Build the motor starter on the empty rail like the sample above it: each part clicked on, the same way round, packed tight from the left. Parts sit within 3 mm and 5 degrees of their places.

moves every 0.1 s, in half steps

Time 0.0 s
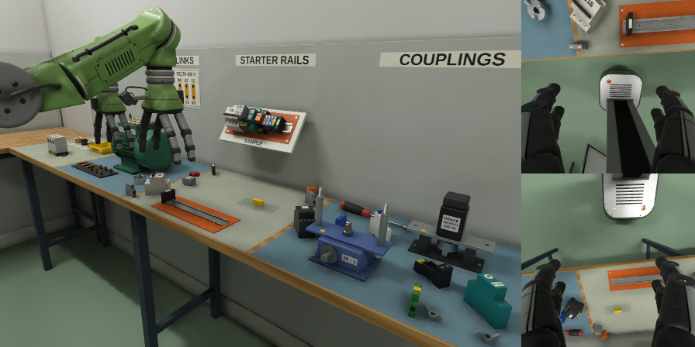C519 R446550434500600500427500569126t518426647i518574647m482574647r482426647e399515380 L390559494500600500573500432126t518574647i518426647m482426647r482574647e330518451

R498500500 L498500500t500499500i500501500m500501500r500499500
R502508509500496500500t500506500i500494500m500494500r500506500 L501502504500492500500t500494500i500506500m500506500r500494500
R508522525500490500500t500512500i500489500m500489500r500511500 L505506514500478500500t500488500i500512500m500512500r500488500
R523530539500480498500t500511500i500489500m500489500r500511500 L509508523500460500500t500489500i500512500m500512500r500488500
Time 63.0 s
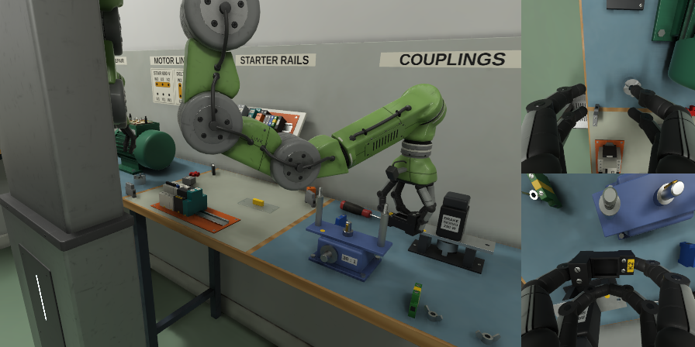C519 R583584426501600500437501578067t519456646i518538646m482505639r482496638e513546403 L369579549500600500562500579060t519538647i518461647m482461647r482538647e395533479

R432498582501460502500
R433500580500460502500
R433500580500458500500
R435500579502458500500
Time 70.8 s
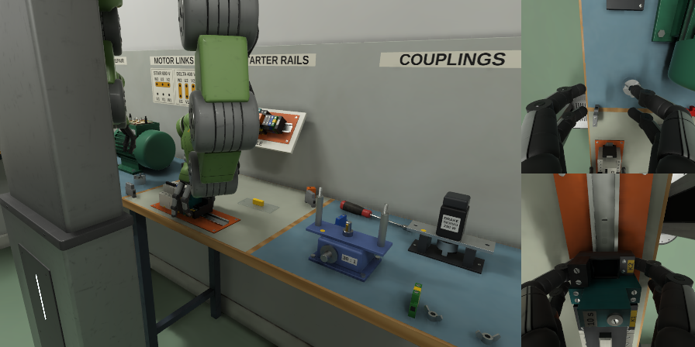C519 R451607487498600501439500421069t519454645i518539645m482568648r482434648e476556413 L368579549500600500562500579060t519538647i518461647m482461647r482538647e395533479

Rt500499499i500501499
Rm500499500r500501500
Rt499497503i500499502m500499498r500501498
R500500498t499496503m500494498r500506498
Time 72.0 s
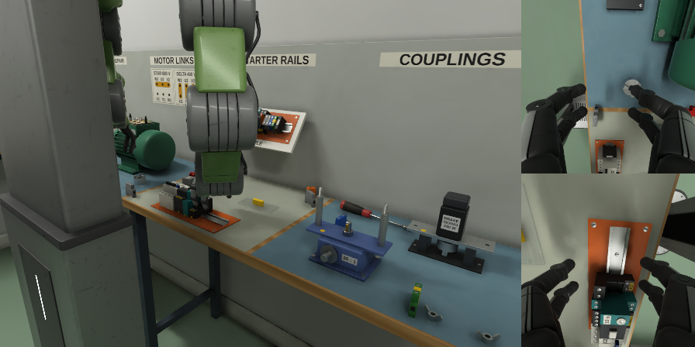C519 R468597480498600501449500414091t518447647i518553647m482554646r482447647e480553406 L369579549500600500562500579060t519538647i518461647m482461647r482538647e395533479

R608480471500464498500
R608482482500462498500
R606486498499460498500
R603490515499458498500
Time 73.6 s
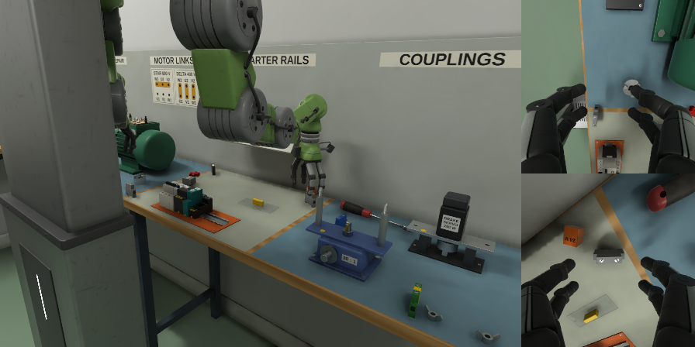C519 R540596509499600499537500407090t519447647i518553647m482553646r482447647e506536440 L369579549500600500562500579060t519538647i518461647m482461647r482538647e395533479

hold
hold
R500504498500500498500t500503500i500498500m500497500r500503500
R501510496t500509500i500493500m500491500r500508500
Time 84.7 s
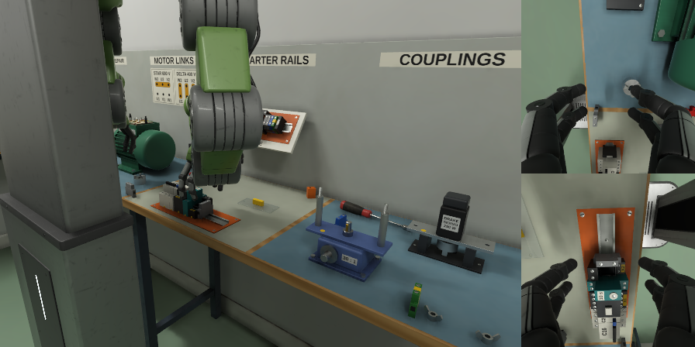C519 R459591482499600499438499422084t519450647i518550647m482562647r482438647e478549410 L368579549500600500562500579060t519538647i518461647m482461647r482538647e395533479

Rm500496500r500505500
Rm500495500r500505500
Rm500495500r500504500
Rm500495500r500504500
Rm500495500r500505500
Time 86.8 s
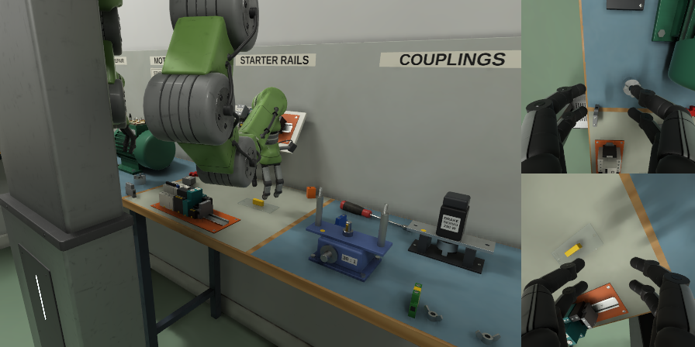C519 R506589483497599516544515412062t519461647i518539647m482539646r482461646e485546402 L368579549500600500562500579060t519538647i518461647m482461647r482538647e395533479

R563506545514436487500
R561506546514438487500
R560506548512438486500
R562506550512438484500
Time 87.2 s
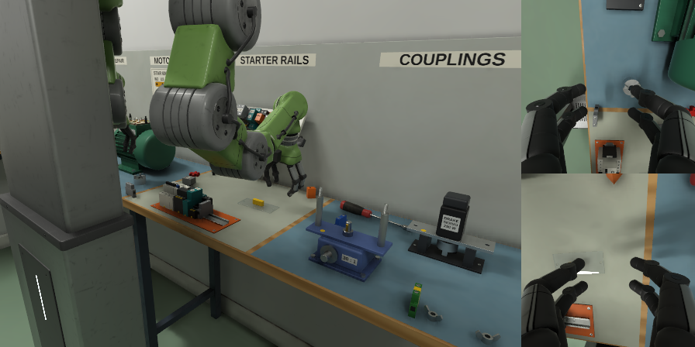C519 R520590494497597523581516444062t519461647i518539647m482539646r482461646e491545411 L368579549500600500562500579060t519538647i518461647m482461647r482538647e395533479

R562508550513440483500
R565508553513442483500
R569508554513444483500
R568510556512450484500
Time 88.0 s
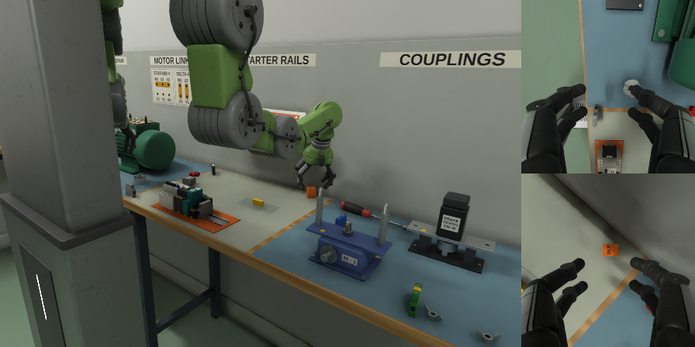C519 R547596517496594533600501509062t519461647i518539647m482539646r482461646e507539431 L369579549500600500562500579060t519538647i518461647m482461647r482538647e395533479

R505504505
hold
hold
hold
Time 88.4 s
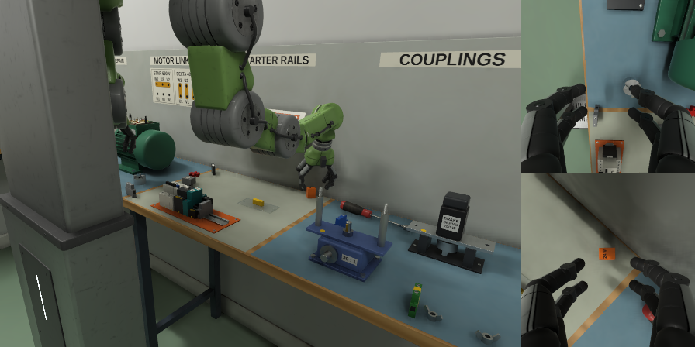C519 R548597518497594534600500510062t519461647i518539647m482539646r482461646e508539432 L368579549500600500562500579060t519538647i518461647m482461647r482538647e395533479

hold
R499516504t500504500i500496500m500496500r500504500
R496530509t500510500i500490500m500491500r500509500
R496534509t500512500i500488500m500488500r500512500
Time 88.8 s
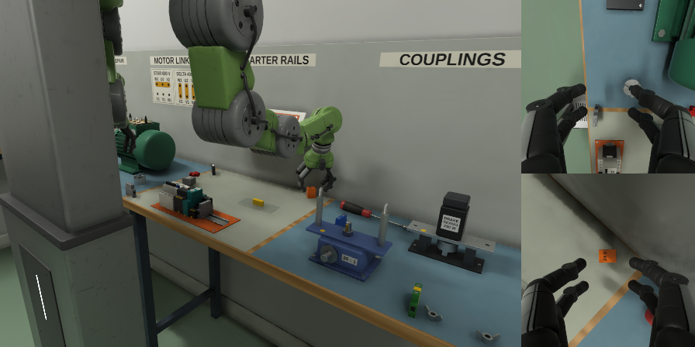C519 R547600519497594534600500510055t519465647i518535647m482536647r482464646e508540433 L368579549500600500562500579060t519538647i518461647m482461647r482538647e395533479

R500528508t500512500i500488500m500488500r500512500
R499522506t500512500i500487500m500488500r500512500
R499514504t500512500i500487500m500488500r500512500
R500508500t500505500i500494500m500489500r500511500
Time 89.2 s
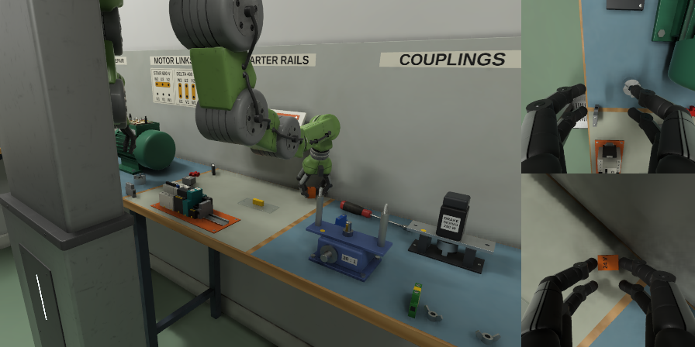C519 R547606521497594534600500510025t519480647i518521647m482522647r482478647e508541435 L368579549500600500562500579060t519538647i518461647m482461647r482538647e395533479

Rt499500500i500499499m500495500r500505500
Rt500503499i500496499m500499500r500501500
Rt500516494i500476491m500482492r500517492
Rt500529486i500459478m500465479r500535480
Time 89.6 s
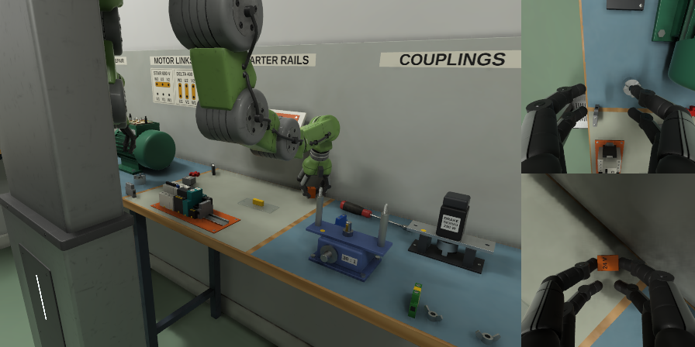C519 R547606521497594534600500509023t519481647i518520647m482514646r482486645e508541434 L368579549500600500562500579060t519538647i518461647m482461647r482538647e395533479

Rt500537478i500450465m500457468r500542469
R502488492m500467475r500533476
R504470483500504500500t500537478i500450465
R508462477500508502500t500536479m500468476
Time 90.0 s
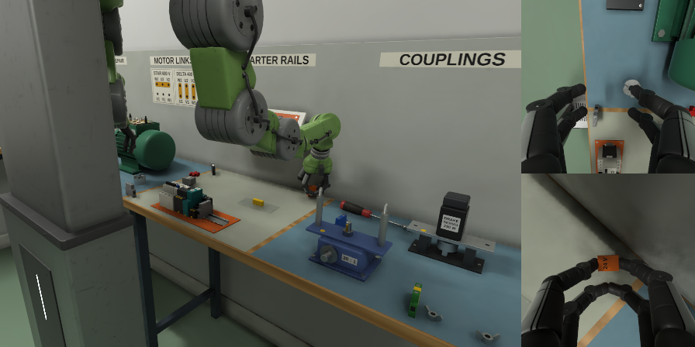C519 R547603520497594534600500508021t519482646i518519647m482504641r482495641e508541433 L368579549500600500562500579060t519538647i518461647m482461647r482538647e395533479

R508468477497510503500
R502470474495514503500
R493468463495520503500
R485468459495522505500
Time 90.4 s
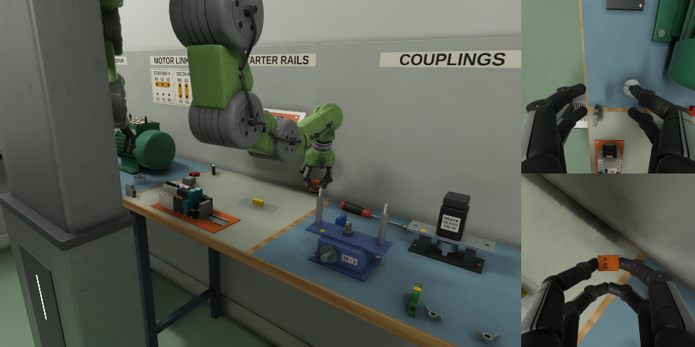C519 R548596514499595532600502497021t519482646i518519647m482504641r482495641e506541429 L369579549500600500562500579060t519538647i518461647m482461647r482538647e395533479

R479474462493522504500
R475480467493522504500
R472484472493522502500
R464484470493528504500
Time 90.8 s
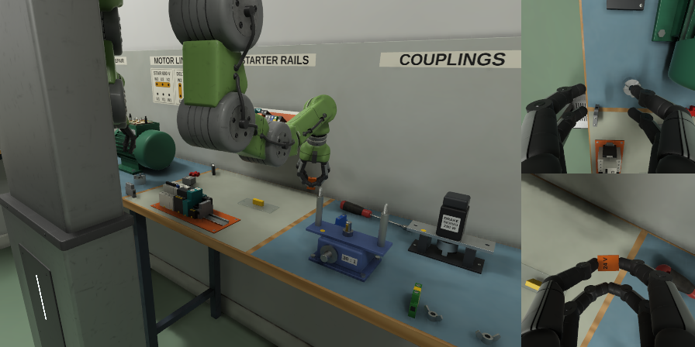C519 R542592507501596527598504480021t519482646i518519647m482504641r482495641e502542424 L368579549500600500562500579060t519538647i518461647m482461647r482538647e395533479

R451484465492538506500
R445486466491542504500
R450492471491538504500
R458496479493532502500
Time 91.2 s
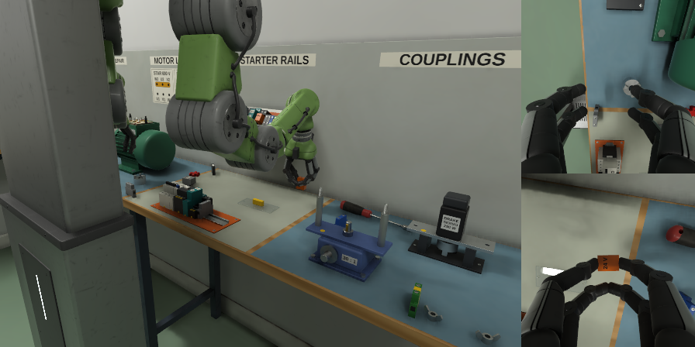C519 R532589500505598521588505453021t519482646i518519647m482504641r482495641e495544419 L368579549500600500562500579060t519538647i518461647m482461647r482538647e395533479

R467498485495524503500
R462498486495528503500
R451498484493538502500
R436496482492548500500
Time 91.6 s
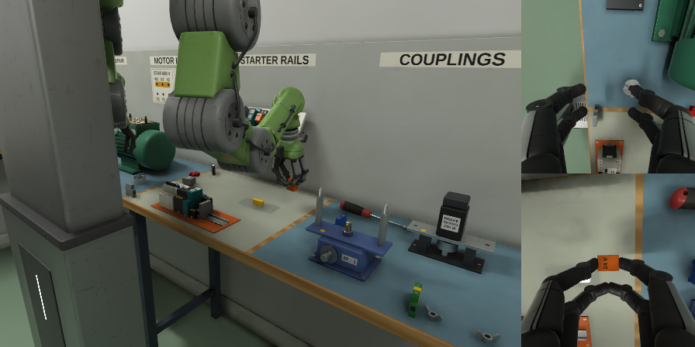C519 R522589497508599515574504433021t519482646i518519647m482504641r482495641e491544417 L369579549500600500562500579060t519538647i518461647m482461647r482538647e395533479

R428494482492554500500
R424492483492558498500
R423492485493560496500
R425490487495558497500
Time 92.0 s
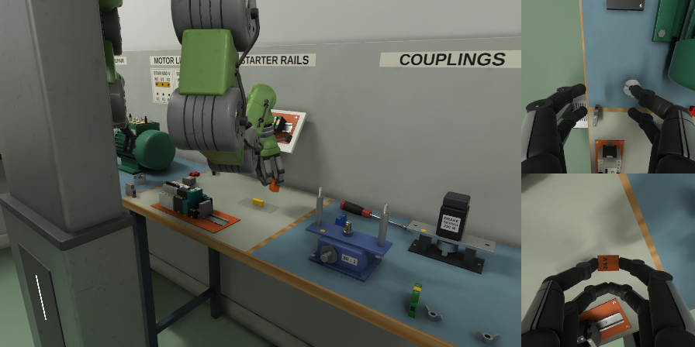C519 R506588493514599505539499408021t519482646i518519647m482504641r482495641e486544416 L368579549500600500562500579060t519538647i518461647m482461647r482538647e395533479

R425490487495558495500
R423490487496558493500
R421490486496558493500e476494521
R419488488498556491500e474482522
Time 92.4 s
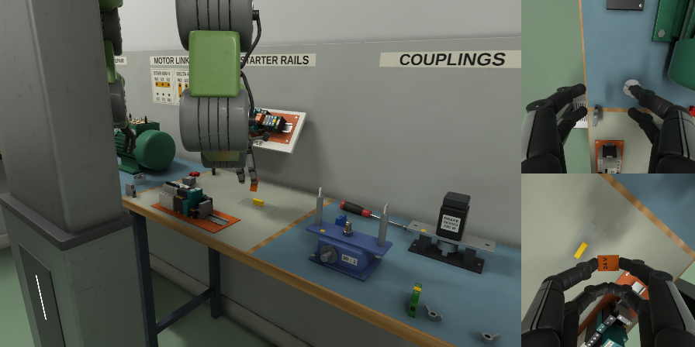C519 R489585491520598494496495400021t519482646i518519647m482504641r482495641e481543419 L368579549500600500562500579060t519538647i518461647m482461647r482538647e395534479

R417488487499554489500
R415488487499552487500
R413492485499550487500
R411490486500544490500
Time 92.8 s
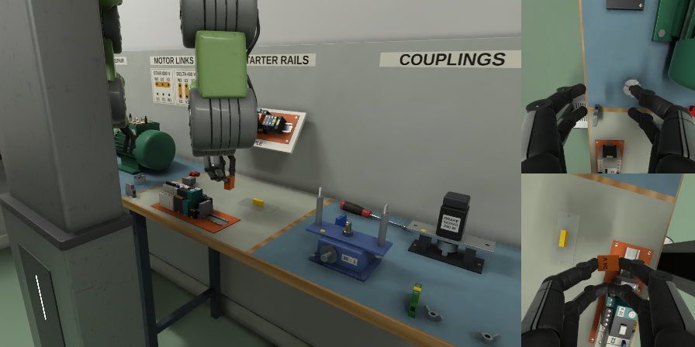C519 R471583488525596485457497410021t519482646i518519647m482504641r482495641e474536424 L368579549500600500562500579060t519538647i518461647m482461647r482538647e395533479

R413494486500538490500
R425500487500528492500
R446510493501514496500
R470514497500506500500
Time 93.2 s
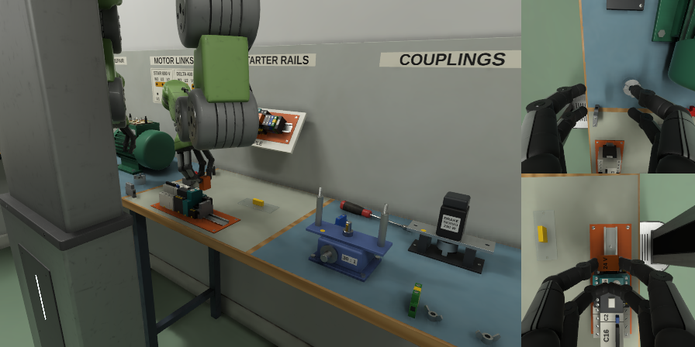C519 R454584486528594479439501421021t519482646i518519647m482504641r482495641e467531428 L368579549500600500562500579060t519538647i518461647m482461647r482538647e395533479

R488506497
hold
hold
hold
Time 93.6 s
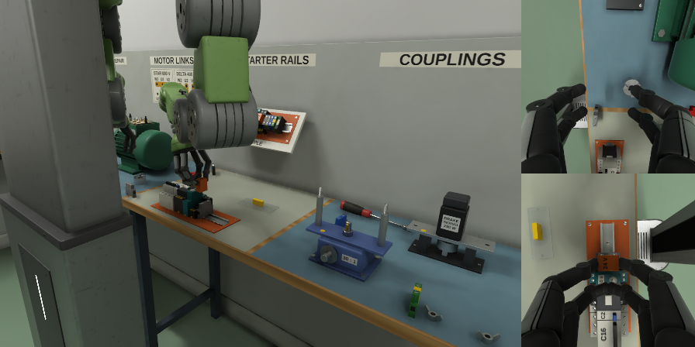C519 R453585486527594479438500421021t519482646i518519647m482504641r482495641e467531429 L369579549500600500562500579060t519538647i518461647m482461647r482538647e395533479

Rm500509504r500491504
Rm500518506r500482506
Rm500519506r500481506
Rm500520505r500480505
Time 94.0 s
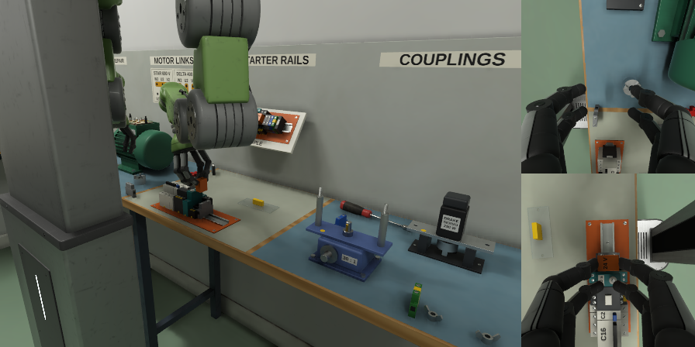C519 R453585486527594479438500421021t519482646i518519647m482518646r482482646e467531429 L368579549500600500562500579060t519538647i518461647m482461647r482538647e395533479

Rm500521503r500479503
Rm500521502r500479502
Rm500521501r500479501
Rm500521499r500479499
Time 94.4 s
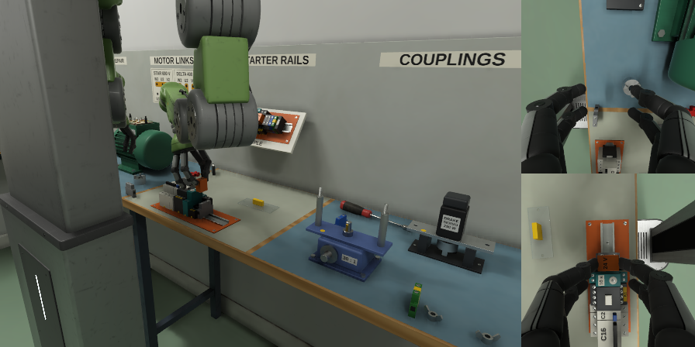C519 R453585486527594479438500421021t519482646i518519647m482542650r482458650e467531429 L368579549500600500562500579060t519538647i518461647m482461647r482538647e395533479

Rm500518499r500482499
hold
hold
hold
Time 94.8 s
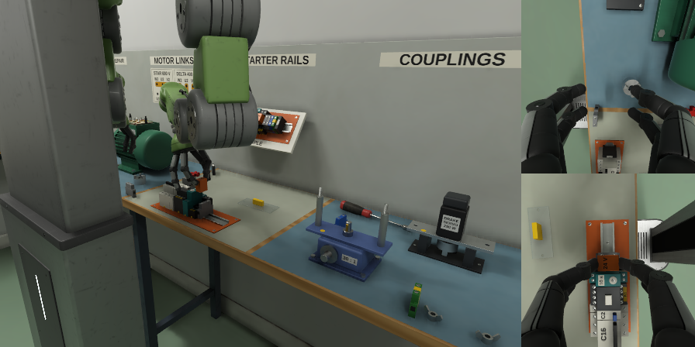C519 R453585486527594479438500421021t519482646i518519647m482559649r482441649e467531429 L368579549500600500562500579060t519538647i518461647m482461647r482538647e395533479

R496510501
R492522506502500500500e494510507
R494532507e497512503
R495538503504498501500
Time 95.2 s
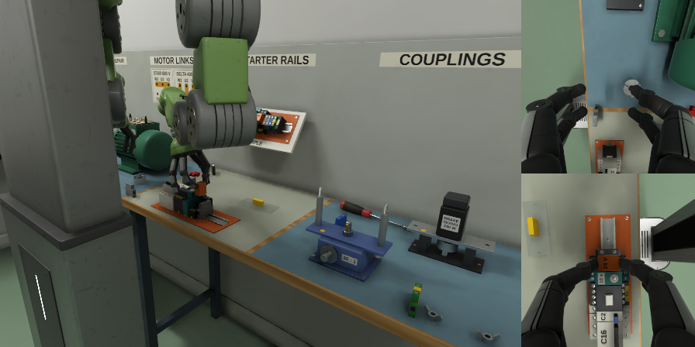C519 R452589488527594479438501421021t519482646i518519647m482559649r482440649e466533430 L368579549500600500562500579060t519538647i518461647m482461647r482538647e395533479

R498538500e501518496
R500532498e501508496
R501522496
R499514496
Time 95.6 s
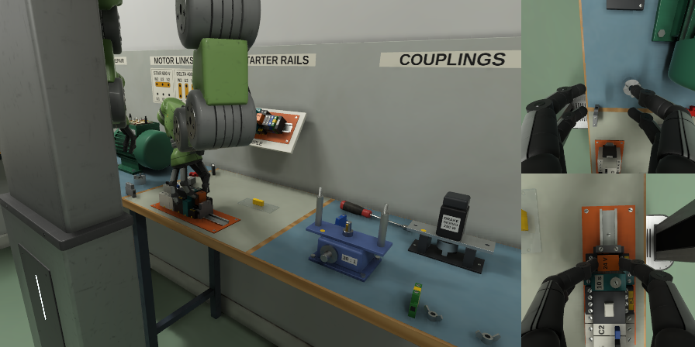C519 R451596488527594481439501421021t519482646i518519647m482559649r482440649e466536429 L368579549500600500562500579060t519538647i518461647m482461647r482538647e395533479

R499510498
R500512498502500500500
R503516497
R503522497
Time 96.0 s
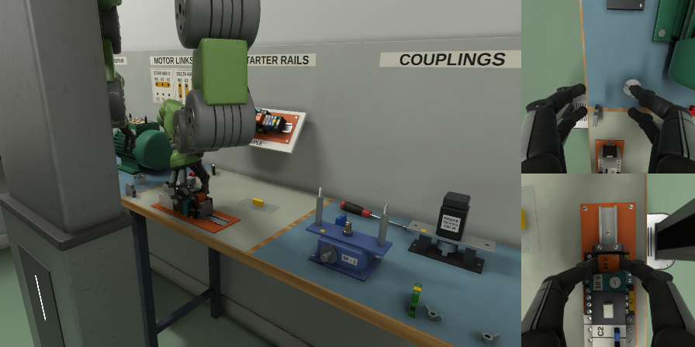C519 R451598488527595481439502421021t519483646i518519647m482559649r482440649e466537429 L368579549500600500562500579060t519538647i518461647m482461647r482538647e395533479

R503528497
R505532495
R505536495
R504540493m500508499r500492499
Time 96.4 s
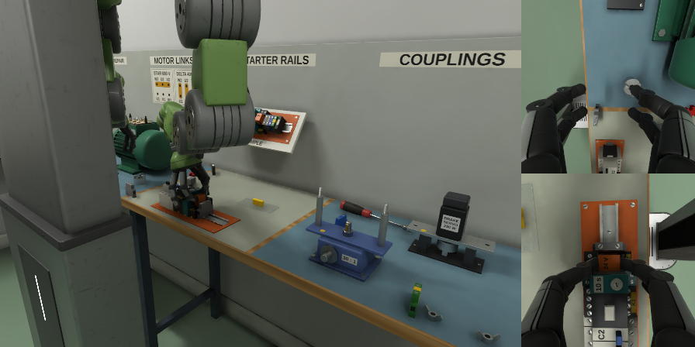C519 R451599488528594482438503421021t520484645i518520646m482559649r482440649e465538430 L368579548500600500562500579060t519538647i518461647m482461647r482538647e395533479

R504540493
R504538491m500508499r500492499
R504528491m500507499r500493499
R504516491t499522490i500456476m500507498r500493498
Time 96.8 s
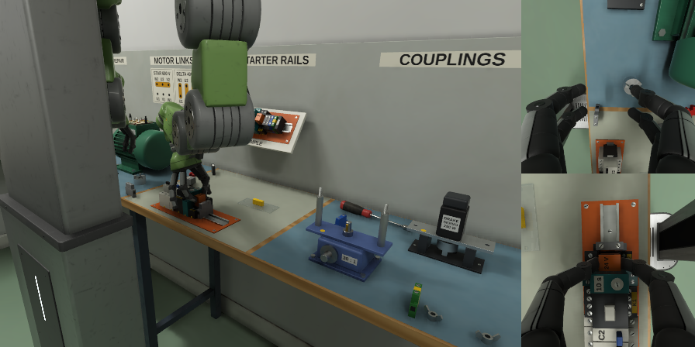C519 R451599489528594482439503421021t520484644i518521646m482569648r482431648e465538430 L368579548500600500562500579060t519538647i518461647m482461647r482538647e395533479

R504504491t499522490m500505499r500495499
R504496493
R504496493
R503496495501500502500
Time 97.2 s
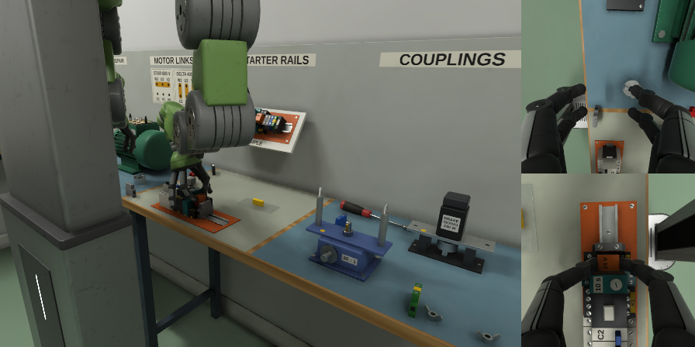C519 R451599488527594481439502421021t520482646i518519646m482574647r482426647e466538429 L368579549500600500562500579060t519538647i518461647m482461647r482538647e395533479

hold
hold
R501496496
hold
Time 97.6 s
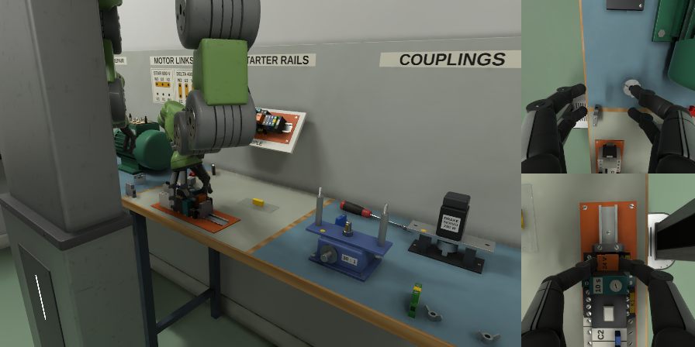C519 R451599488526595481439501421021t520482646i518519646m482574647r482426647e466538429 L368579549500600500562500579060t519538647i518461647m482461647r482538647e395533479

R500496498t500525488
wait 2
Rt500513495i500477491
R501498496t499500500i500499500
Rt500499500i500501500
R501500496t500499500i500501500
R500502498t500499499i500501499
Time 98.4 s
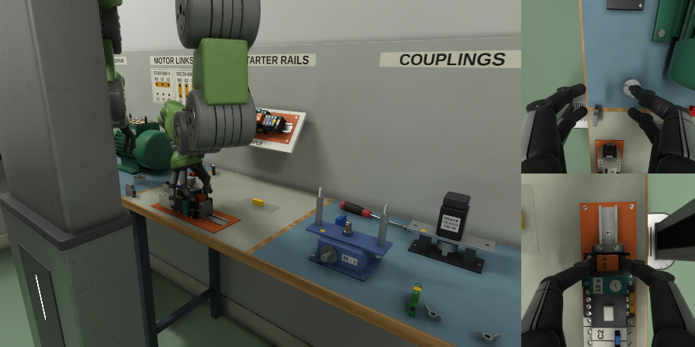C519 R451598488526595481439501421026t520479647i518521647m482574647r482426647e466538429 L368579549500600500562500579060t519538647i518461647m482461647r482538647e395533479

Rt500498500i500502500
Rt500486500i500513499
Rt499476500i500525499
Rt499463499i500531499
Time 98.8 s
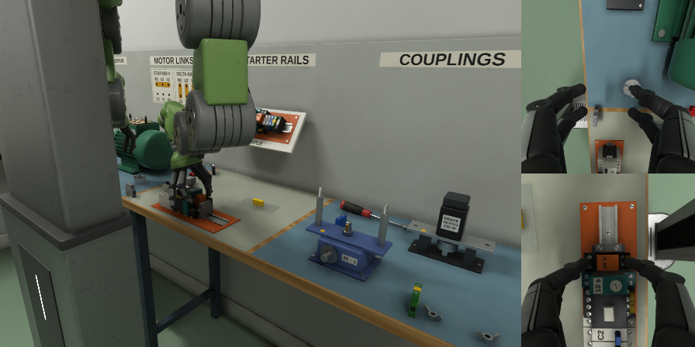C519 R451599488526595481439501421050t519467647i518532647m482574647r482426647e466538429 L368579549500600500562500579060t519538647i518461647m482461647r482538647e395533479

Rt499472499i500526500
Rt500486500
R503496497t500498500
R513476491
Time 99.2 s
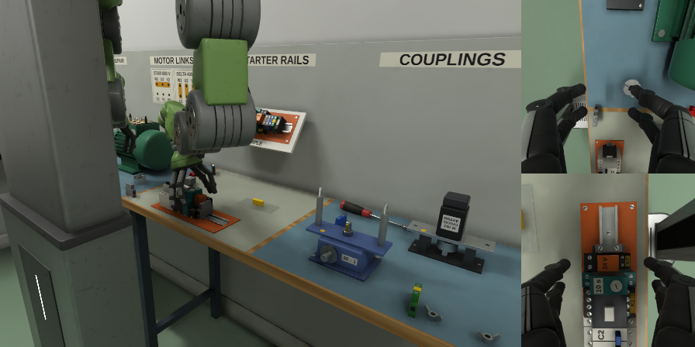C519 R452598488526595481439501421101t519441646i518558647m482574647r482426647e466538429 L368579549500600500562500579060t519538647i518461647m482461647r482538647e395533479

R524456485501500502500
R542444480510504511500
R558442475516510518500
R564448475520512526500
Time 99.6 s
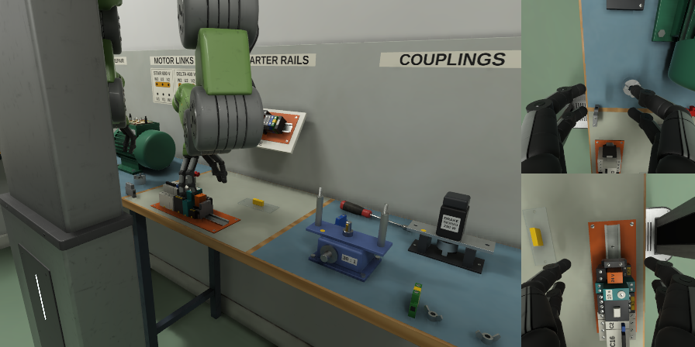C519 R461586484516598489435502424101t519442646i518558647m482574647r482426647e473536420 L368579549500600500562500579060t519538647i518461647m482461647r482538647e395533479

R564454477522512528500
R554462481517510523500
R541472485511506513500
R521486491505502505500
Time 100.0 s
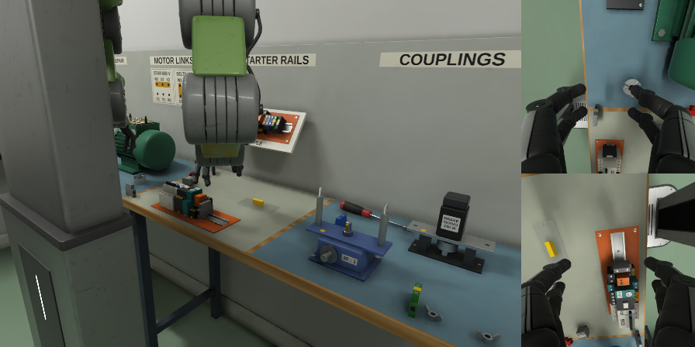C519 R472579481500600501431501428101t519442646i518558647m482574647r482426647e480538408 L369579549500600500562500579060t519538647i518461647m482461647r482538647e395533479

R505494495
hold
Rm500499500r500501500
Rm500498500r500503500
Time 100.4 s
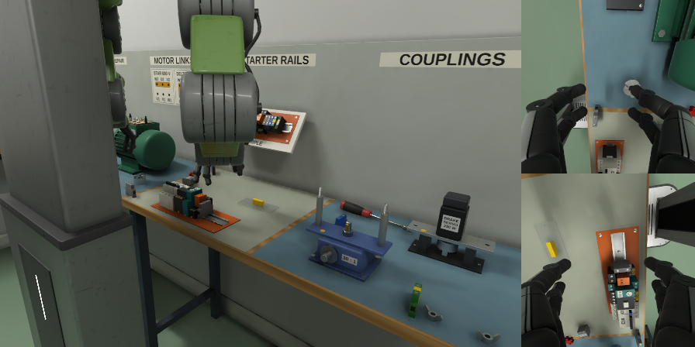C519 R472579481500600500431501428101t519442646i518558647m482573647r482426647e481538407 L368579549500600500562500579060t519538647i518461647m482461647r482538647e395533479

Rm500497500r500504500
Rm500496500r500504500
R500500498m500496500r500504500
Rm500496500r500504500
R501500496m500496500r500504500
R501500496m500496500r500504500
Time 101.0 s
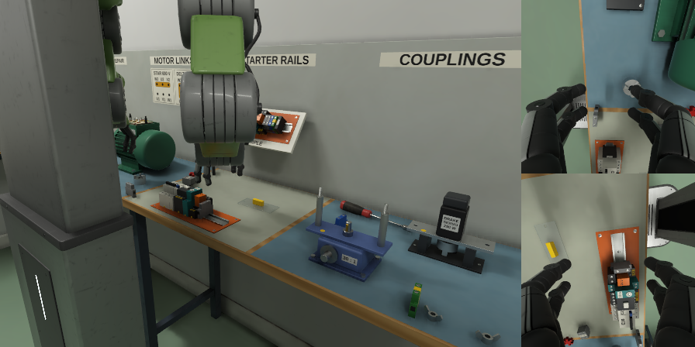C519 R472579481501600500430501428100t519442646i518558647m482566647r482435647e481538407 L368579549500600500562500579060t519538647i518461647m482461647r482538647e395533479

Rm500496500r500504500
Rm500496500r500504500
Rm500495500r500504500
Rr500504500
B500501500
Rm500498500 B498507500
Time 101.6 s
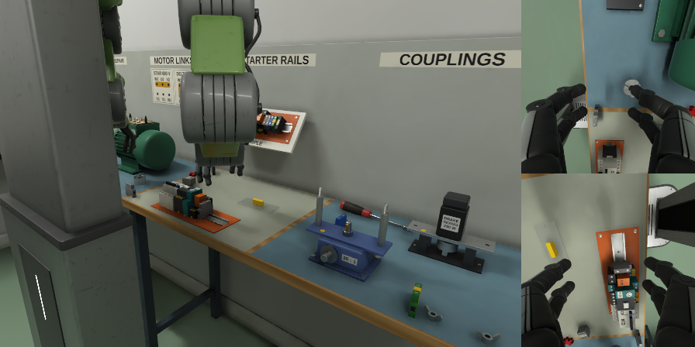C519 R472579481501600500430501428100t519442646i518558647m482559647r482441647e481538407 L368579549500600500562500579060t519538647i518461647m482461647r482538647e395533479

B494518500
B491529500
L489504501500500498500 B488538500
B486546500
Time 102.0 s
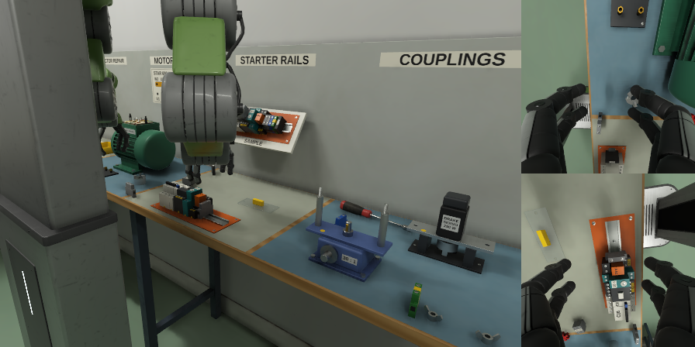C519 R461579484500600501431501428100t519442646i518558647m482558647r482442647e470538411 L358578553500600500562500579060t519538647i518461647m482461647r482538647e384533483

B485552499
B484554499
B483554500
B484552500
